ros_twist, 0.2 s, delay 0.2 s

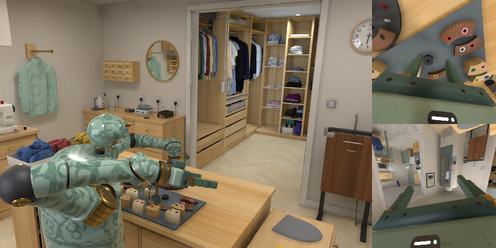R 401 -354 1296, 96 6 -29, -12 97 -21, 110. L 441 337 977, 0 1 -100, 9 -100 -1, 57. Base. Camera 151 -1141 1671, 23 95 -23, 97 -23 1

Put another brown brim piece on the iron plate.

right_twist: {linear: {x: 0.000, y: 0.000, z: 0.000}, angular: {x: 0.00, y: 0.00, z: 0.00}}
right_gripper: {position: 0.110}
left_twist: {linear: {x: 0.027, y: -0.119, z: -0.029}, angular: {x: 0.02, y: 0.01, z: -1.40}}
left_gripper: {position: 0.057}
cmd_vel: {linear: {x: 0.000, y: 0.000}, angular: {z: 0.00}}
